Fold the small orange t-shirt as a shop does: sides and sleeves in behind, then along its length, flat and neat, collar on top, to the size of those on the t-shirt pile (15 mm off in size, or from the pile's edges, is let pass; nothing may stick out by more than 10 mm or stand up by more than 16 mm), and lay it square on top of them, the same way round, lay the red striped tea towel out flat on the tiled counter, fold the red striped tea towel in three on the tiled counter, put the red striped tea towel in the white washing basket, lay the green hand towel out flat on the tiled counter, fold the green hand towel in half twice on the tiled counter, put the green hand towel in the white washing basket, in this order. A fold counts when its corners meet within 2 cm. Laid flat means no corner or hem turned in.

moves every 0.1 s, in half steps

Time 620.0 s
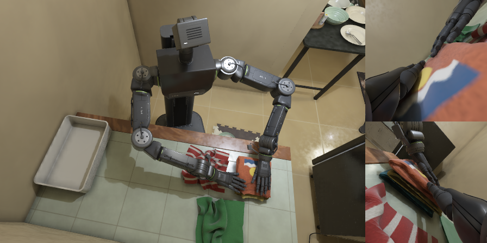C562 R562757300535593490589464473023t547587563i523620582m504626589r485622582l466603571e457708336 L598758303494593465516536592024t547413562i522380581m503372586r485378582l467397572e631706408

R498510504m500499500 L497510503l500499499
Rm500503496 L497506501
Rm500500499 Ll500499498
Rm500504494
Rm500504494
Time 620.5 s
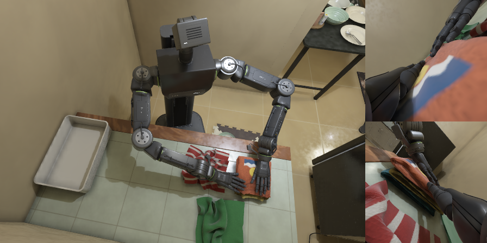C562 R562759300535593490589464473024t547587563i523620582m504627589r485622582l466603571e458709336 L598759303494593465516536592024t547413562i522380581m503372586r485378582l467397572e631707408

Rm500501496 Ll500499499
Rm499501496 Ll500499499
Ri499500500m499502495
Rm500500501 Ll499499499
hold
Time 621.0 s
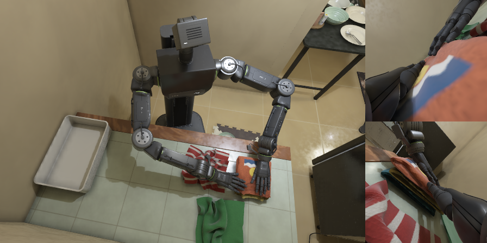C562 R562759300535593490589464473026t547587563i523621581m503630583r485622582l466603571e458709336 L598759303494593465516536592024t547413562i522380581m503372586r485378582l467396571e631707408

hold
Rm500500501
hold
R497500501 L499500502
R497504501m500500499 L497504501
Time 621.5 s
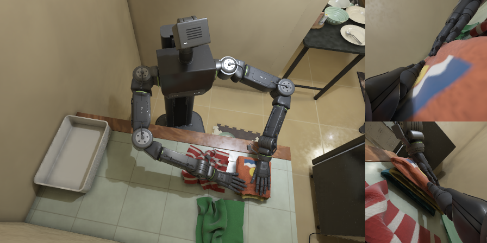C562 R562759300535593490589464473025t547587563i522621581m503630585r485622582l466603571e458709336 L598759303494593465516536592024t547413562i522380581m503372586r485378582l466396570e631707408

Rm500501499
R497504501m500499500 L497504501
Rm500499501 L498502499
R498502499 L496502498
L497502497r501501500
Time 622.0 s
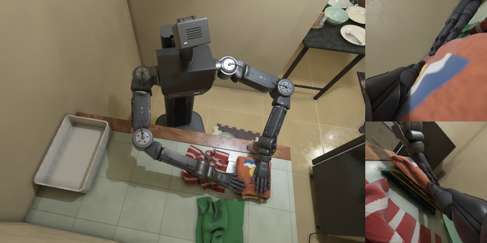C562 R562760300535593490589464473026t547587563i522621581m504630585r485622582l466603571e458709336 L598760303494593464516536592024t547413562i522380581m503372586r485378582l466396570e630708407

R498500499m500499501 L497500497m501499500
R498498504i500499501 L499498502
R498500504m500499502 L498498504
Rr501500500 Lm500501501r500500501
Ri500499501
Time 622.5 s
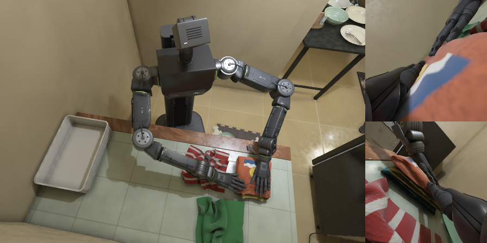C562 R562760300535593490589464473025t547587563i523621581m504630585r485622582l466603571e458709336 L598760303494593464516536592025t547413562i522380581m504370585r485378581l466396570e630708407

Rm500499500
Rm500500499
Rr499500500
Rm499500499 L497500501r500501501
R497500501m499500498
R497498501 L496500498
R496498498m500500498 L497500497
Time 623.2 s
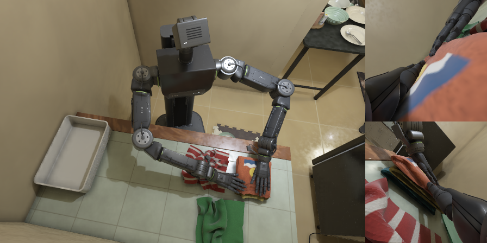C562 R562760300535593490589463473025t547587563i523620581m504629586r485622581l466603571e458710336 L598760303494593465516536592025t547413562i522380581m504371586r485378582l466396570e630708407

R497498497m500500497 L498500495
R497498497m499501497 L496500494
R497498497m499501496
R497498497m499500498 L495500496
R497498497m500498503 L495500496t499500500l501500500
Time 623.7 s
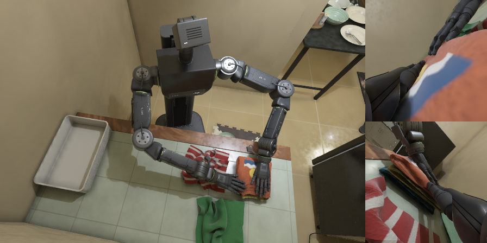C562 R561759299535593490589464473025t547587563i523620581m503629583r485622581l466603571e458710336 L597760302494593464515536592025t547413562i522380581m504371586r485378582l466396570e630708406

R497498497i499499501 L495500496r501501501l501501500
R497500497m501499502 L496500494
R497500497i499499500m500499502 Ll500500499
R496500494m500500501 L498500495l500500499
Ri499500500 L497500497l499500498
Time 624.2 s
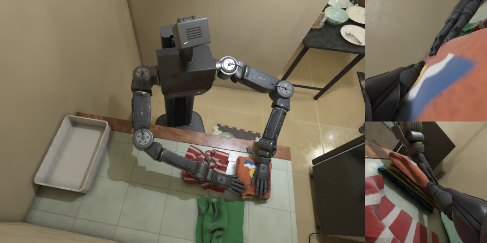C562 R561759298535593490589464474024t547587563i523620581m504628586r485622581l466603571e458711337 L597760301494593464515536592025t546413562i522380581m504371586r486379582l467397573e629708405

Ri499499501m500501500 Lr500500501l499499496
Lt501500500l499498495
Ri499500501 Ll499498494
Lr499500499l500498497
Ll500498499
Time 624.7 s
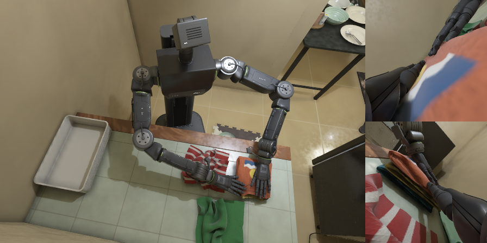C562 R561759297535593490589464473025t547587563i522621581m504630585r485622581l466603571e458711337 L597760300494593464516536592025t547413562i522380581m504371586r486378582l466395567e629708405

Ri500499501m499499501 Lr499499498l500501504
Rm499499500 Lr500499499
hold
Lr500499497
Lr499499497l501501501
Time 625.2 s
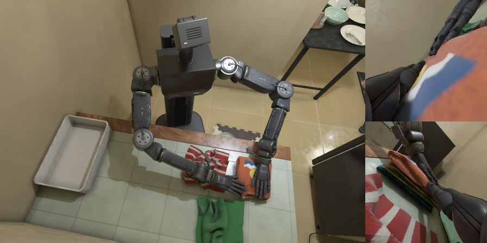C562 R561759297535593490589464473025t547587563i522620581m503629585r485622581l466603571e459711337 L597760300494593464516536592025t547413562i522380581m504371586r485378581l466396571e629708405

Rm500500501 Lr499500497
Ri500499501 Lt499500500
Ll500501500
Ri501500501 Lr500502502
Rm501499500 Lr501501503
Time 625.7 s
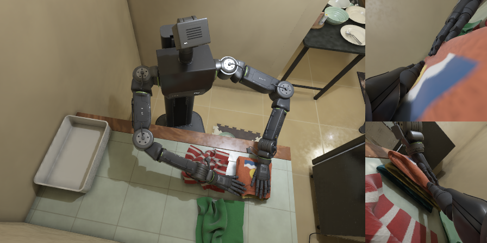C562 R561759297535593490589464473025t547587563i523621581m503629586r485622581l466603571e458711337 L597760300494593465516536592025t546413562i522380581m504371586r485378580l467397571e629708405

Lt501500500r501501503l500501501
Ri500500499 Lr501502503l500500501
Ri500501499 Lr500500501
Ri500499500 Lr500500501
Ll500501501
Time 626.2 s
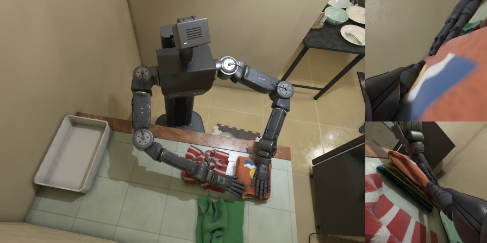C562 R561759297535593490589464473025t547587563i523621581m504629585r485622581l466603571e459711337 L597760300494593465516536592025t547413562i522380581m504371586r485378581l467397571e629708405

Rm500500501
Ri499499501
L497500501
L497502501498500499500
L496504498496500500500
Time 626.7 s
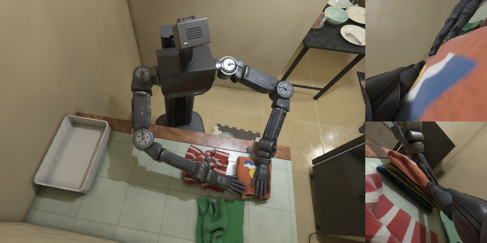C562 R561759297535593490589464473025t547587563i522620581m504629585r485622581l466603571e459711337 L597760300494593464516537592025t547413562i522380581m504371586r485378582l467397572e629708405

L496506498493500501500
Ri500500501 L498506499493500501500r500501500
L498506499493500501500t499500500
L497504501494500499500
Rm499499500
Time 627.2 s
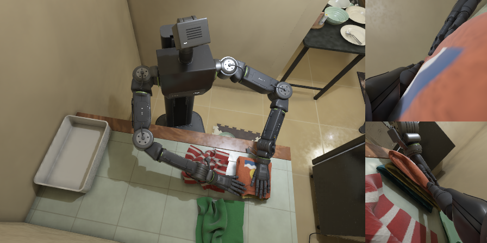C562 R561759297535593490589464473025t547587563i522621581m504629585r485622581l466603571e459711337 L597761299494591459515541590024t546412562i522380581m504371586r485378581l467397572e629711406

L497502501
hold
Lt501500501
Rm500500501
Ri500499500 Lr501501501
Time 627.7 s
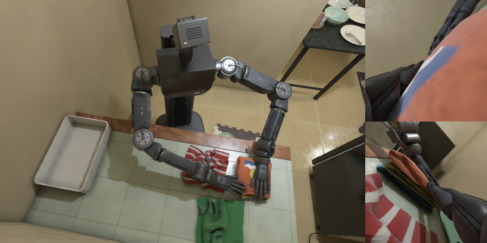C562 R561759297535593490589464473025t547587563i522621582m503629585r485622581l466603571e459711337 L597761299494591459516542589025t547413563i522380581m504371586r485378581l467397572e629712406

Lt501501500
R499502502 L497504501t501500500
R497504503m501500500 Ll499500500
R497508503 Lr500500501
R497508503 L497504503t500500501
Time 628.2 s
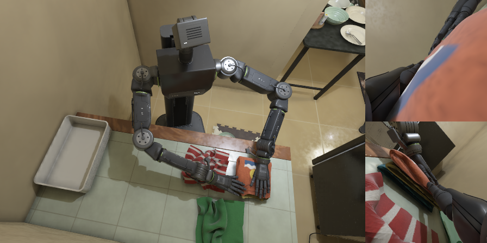C562 R561760297535593490589464473025t547587563i522621580m503629585r485622581l466603571e458711337 L597762299494591458515542589025t547413562i522380581m504371586r485378581l466397571e629712406

R497508503 L497506501r500501502l500500501
Ri500499502
Ri500498503m501498502 Lt499500500
R499506502r501499501
Ri500497504 Ll501500500
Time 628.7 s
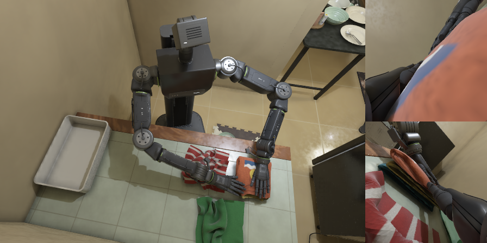C562 R561761297535593489589463473026t547587563i523622580m504630584r485622581l466603571e458712337 L597762299494591458515542589024t546412562i522380581m504371586r485378581l466396571e629712406

Rm501497503r501499502 L497506501t501501501
R497506503 Lr500502502
Ri500496504m501497504 Ll500502502
Rm500497504
Ri500496505r500499501 Ll500502502
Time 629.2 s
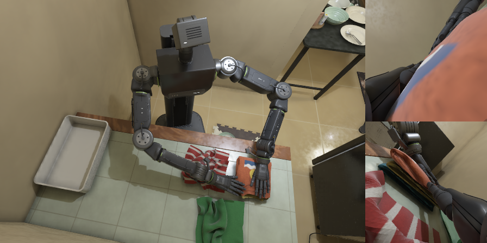C562 R561761297536593489589462473026t547587563i523622580m504630584r485623581l466603571e458712337 L597762299494591458515542589025t546413563i522380581m504371586r485378581l466397571e629712406

Rm500496504
Ri500495505m500496505
Ri500495505r500498502 Lt502501500r501502502
Rm500496505
Rr500498502
R497506501500500504500i500495505m500495505 L497504501
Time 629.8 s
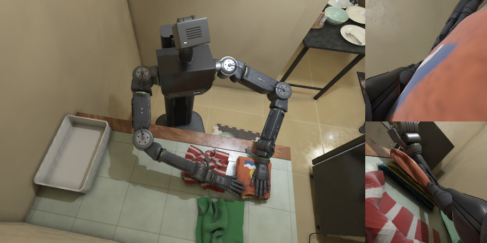C562 R561761297536593489589462473026t547587563i523621580m504630585r485622582l466603571e458712337 L597762299494591458515542589025t547413562i522380581m504371586r485378581l466397571e629712406

L497488501r500502503
Ri499495506 L498470504
L498454506
L498446510500502500500r500501500
Ri499494506 L495448522502506501500t499499500r500499498l500499499
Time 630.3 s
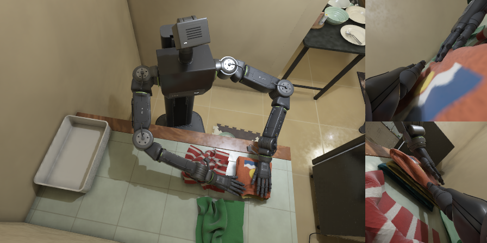C562 R561761297536593489589462474025t547587563i523621581m504629585r485622582l466603571e458712337 L597756300494591459516542590025t548414562i522380581m504371586r486380584l467398572e630709407

L493452536504510500500
L488456558506512501500
L484464574506514501500
L477474584506514501500
L472484586504516500500
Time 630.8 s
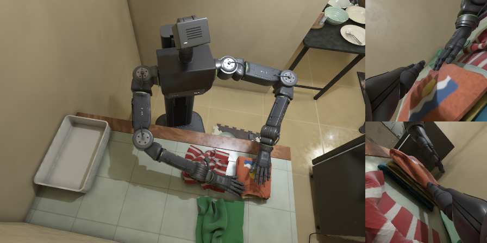C562 R561761297536593489589462474025t547587563i522621581m504629585r485622582l466603571e458712337 L594747314490592463524539589025t547413562i522380581m504371586r485379582l467397572e633702417

L466494590502516501500
L460498594499516502500
L459502591499514502500
L460502583499514502500
L469504563497514501500
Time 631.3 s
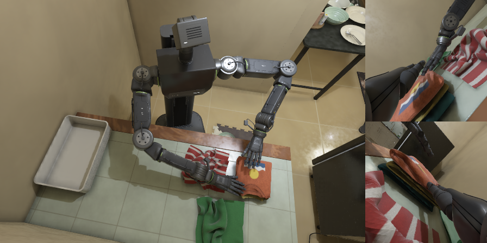C562 R561761297536593489589462473025t547587563i522621581m504629585r485622582l466603571e458712337 L587746332486592463533539586025t547413562i522380581m504371586r485379582l467397572e635698431

L478506541497512501500
L486522522499510502500
L491536511
Rm501495505 L496534505
Ri500494506
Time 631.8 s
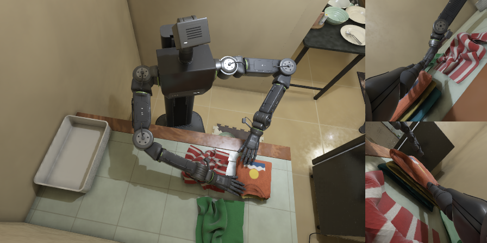C562 R561761297536593489589462473025t547587563i523621581m504629585r485621582l466603571e458712337 L585752336483591463537540584025t547413562i522380581m504371586r485379582l467397572e635698434

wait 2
Ri499494506m500495505 L497500501
Rr500499501
hold
L497502501
R497508503 L498504499
L498508499
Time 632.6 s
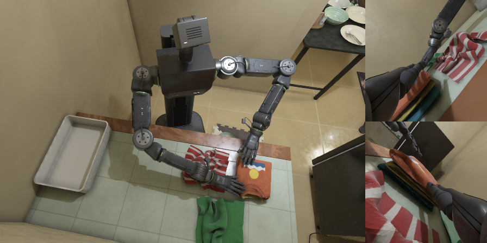C562 R561761297536593489589462473025t547587563i523620581m504629585r485621582l466603571e458712337 L585752336483591463537540584025t547413562i522380581m504371586r485379582l467397572e635699433

L498510499
Rm500496506 L497512501
Ri499494507 L497512501
L497510501
Ri499494507m500496505 L497510501
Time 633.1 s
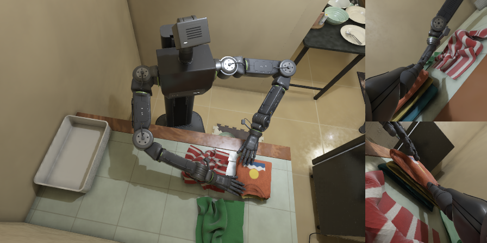C562 R561761297536593489589462473025t547587563i522621581m504629586r485622582l466603571e458712337 L585755336483591463537540584025t547413562i522380581m504371586r485379582l467397572e635699433

Rm500495505 L497512501
Rr501500501 L497512501
L498512499
Rm500495505 L498510499
Ri500495505r499501499 L498512499
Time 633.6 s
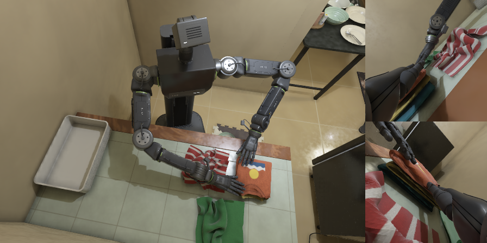C562 R561760297536592489589462473024t547587563i522620582m503628587r486622582l466603571e458712337 L585757336483591463537540584025t547413562i522380581m504371586r485379582l467397572e635700432

Rm501495504r499501498 L497512501498498499500
Rm501495503 L497512501
Rm501496503 L497512501
Rm500497500r500501499 L498510499
Ri499495505 L497512501
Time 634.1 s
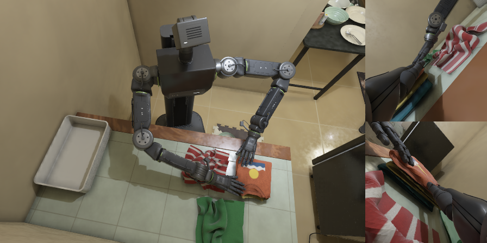C562 R561761297536592489589462473025t547587563i523621581m504629585r485621583l466603571e458712337 L585760336483591462536541584025t547413562i522379581m504371586r485379582l467397571e635701431

Rm500497502r500501498 L497512501
Rm500498503r500501498 L499514502
Rm500499503r500501498
Ri500494506m500498504r500501497 L497508501
Rm500497504r500501497 Lm499502502
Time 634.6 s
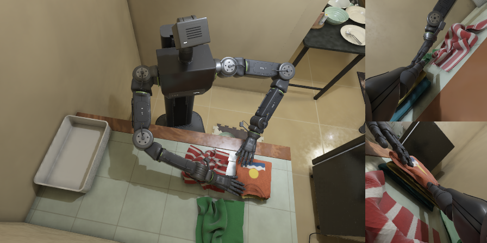C562 R561761297536593489589462473025t547587563i522621580m504629585r485622582l466603571e458712337 L585761336483591462536542583026t547413562i522379580m504370584r486377580l467397571e635702431

Ri500493506r500501496 L497506501i500502502r499501502
Rm501496504
Ri499493507 Lm499503503
Rr500498502 Li500502503r500502503
Rr500498504 Lr500502502
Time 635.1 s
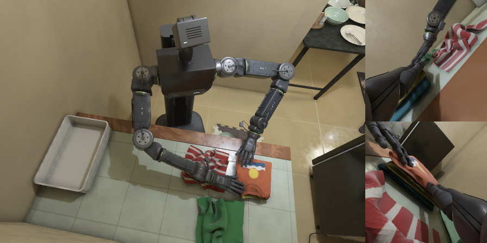C562 R561761297536593489589462473025t547587563i522621580m504629585r485623578l466603571e458712337 L585762336483591461536542583025t547413562i522379580m504370584r485377581l467397571e635702431

L497508501m500503504r500501501
Rr500498503
Ri500493508m500497504r500500501 L499510502m500504504
hold
Lr499500499
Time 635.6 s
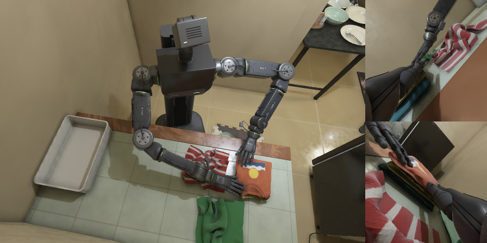C562 R561761297536593489589462473025t547587563i522621581m504629585r485622581l466603571e458712337 L585762336483591461536542583025t547413562i523379581m504371585r485378582l467397571e635703431

Rm500497504r501499501 Lm499504504r499500499
L497510501i500503502m499504505r499500499
Lr499500499
Lr499500498
L499512502r499500497
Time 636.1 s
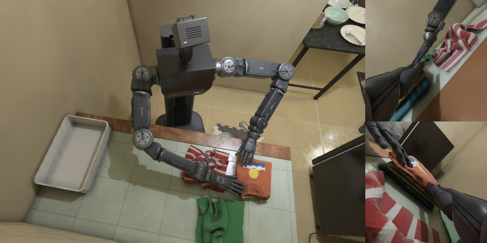C562 R561761297536593489589462473025t547587563i522621581m504629586r485622582l466603571e458712337 L585762335483590461537543583025t547413562i523380581m503370585r485377581l467397571e635703431

Li499502503m500505505r499499496
L499510502i499503504
Li499503504m500505506r500501500
Lm500506507r500502502
Lr500502503
Rm500497503 Lr500502503l500501501
Lm499507507r500502503
Rm500496503 Lr500500501
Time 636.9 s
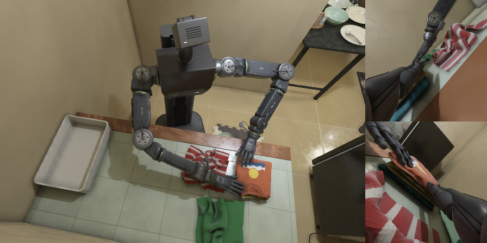C562 R561761297536593489589462473025t547587563i522621581m504629586r485622582l466603571e458712337 L585762335483590461537543583025t547413562i523379581m504370585r485377579l467397571e634703431

Li498503504m499507507r500501502
Lr500502503
Rr500499501 Lm500507508r500504505
Rm501497503 Lr501504505
Ri499493507 Li499503503l499500500
L499504502r501503504
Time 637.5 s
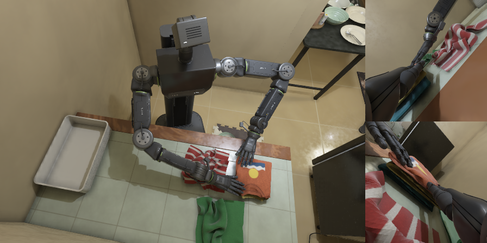C562 R561761297536593489589462473025t547587563i522621581m504628585r485621582l466603571e458712337 L585762335483590460537543582025t547413562i522380582m504371586r485378581l467397571e634703431

Rm500497504 L499496502507498499500
Rr500500501 L497484501m499507507
L497476501508498497500m499506506r500502503
L496472505507500499500i499501501l501500500
Rr500500499 L492472508m499502502r499500500
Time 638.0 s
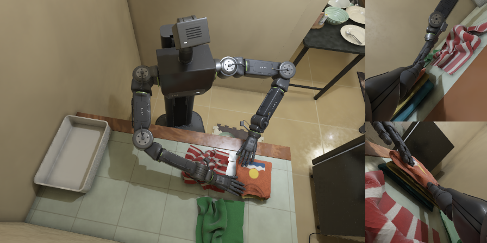C562 R561761297536593489589462473025t547587563i522621581m504629586r485622582l466603571e458712337 L585758336484592463536540584021t547413562i522382584m503376591r486380584l466397572e635701432

L488474512i500499498m499500500r500499498
Ri500493506r500501498 L483476519i501498498m500496496r500498497
Rr500501499 L479480524i501498498m501495495
L477484527m501496495
Rr500501498 L482490523
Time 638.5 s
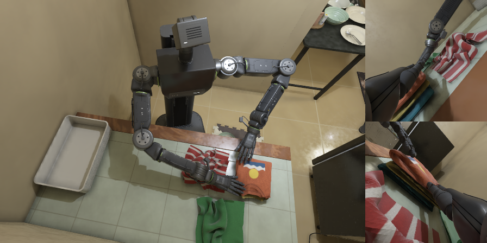C562 R561761297536593489589462473025t547587563i523620581m504629586r485622582l466603571e458712337 L582753339484592464537539585024t547413562i522380582m504372587r485379582l467397572e635699435

Rr500501497
Ri500493507r500501497 L493498506
Rr500501497
Rm500497503r500501497
Ri499493508r500502496
Rr500502494
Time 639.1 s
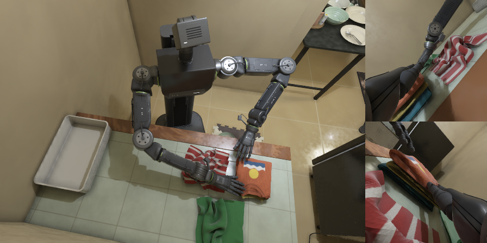C562 R561761297536593489589462473025t547587563i523620581m504629585r485622582l466603571e458712337 L581753341484592464537539585024t547413562i522380582m504371585r485379582l467397572e635698436

Rr500503493
Rr500501497
Rr500500501 L498502499
Rr500500502
Rr500499503
